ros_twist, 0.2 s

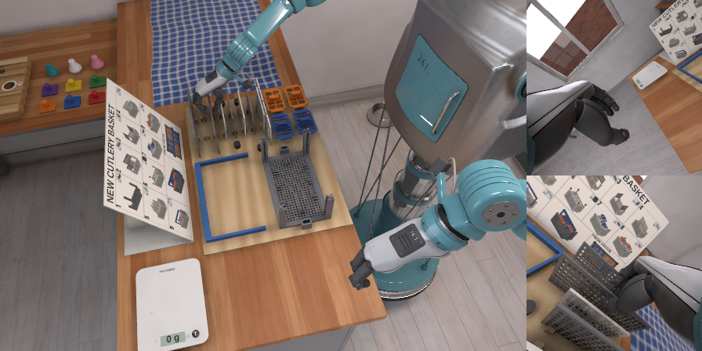R 609 -341 103, 9 -1 -100, 99 -14 9, 15, tips 15 32 124, 21 62 126, 4 61 125. L 480 390 393, 0 0 -100, -100 1 0, 40, tips 15 -19 124, 21 -74 125, 4 -74 125. Base. Camera 706 564 1027, -15 -54 -83, -94 34 -5

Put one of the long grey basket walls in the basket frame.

right_twist: {linear: {x: 0.000, y: 0.000, z: 0.000}, angular: {x: 0.00, y: 0.00, z: 0.00}}
right_gripper: {position: 0.008}
right_thumb: {thumb_x: 0.000, thumb_y: 0.025, thumb_z: 0.000}
right_index: {index_x: 0.000, index_y: -0.030, index_z: 0.000}
right_middle: {middle_x: 0.000, middle_y: -0.026, middle_z: 0.000}
left_twist: {linear: {x: 0.000, y: 0.000, z: 0.000}, angular: {x: 0.00, y: 0.00, z: 0.00}}
left_gripper: {position: 0.040}
left_thumb: {thumb_x: 0.000, thumb_y: 0.000, thumb_z: 0.000}
left_index: {index_x: 0.000, index_y: 0.000, index_z: 0.000}
left_middle: {middle_x: 0.000, middle_y: 0.000, middle_z: 0.000}
cmd_vel: {linear: {x: 0.000, y: 0.000}, angular: {z: 0.00}}
